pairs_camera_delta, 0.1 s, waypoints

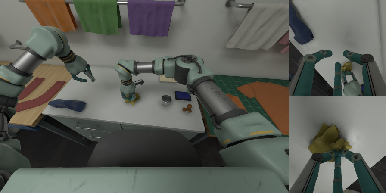R -98 12 650, 0 61 79, -13 78 -61, 1, tips 0 -9 147, 7 4 147, -7 4 147. L -322 -107 559, 4 40 92, 1 -92 40, 34, tips 0 25 147, 22 -12 146, -22 -12 147. Base. Head 0 52. Camera 973, 0 -62 -79

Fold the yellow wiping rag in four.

R: position x=+0 y=-7 z=-6 grip=+8 thumb thumb_x=+0 thumb_y=+16 thumb_z=-10 index index_x=-20 index_y=-12 index_z=-15 middle middle_x=+22 middle_y=-13 middle_z=-16 | L: position x=+0 y=+0 z=+0 grip=+1 thumb thumb_x=+0 thumb_y=+0 thumb_z=+0 index index_x=+1 index_y=-1 index_z=+0 middle middle_x=-1 middle_y=-1 middle_z=+0 | base forward=+0 left=+0 turn_left=+0.0 | head pan=-0.3 tilt=+0.0
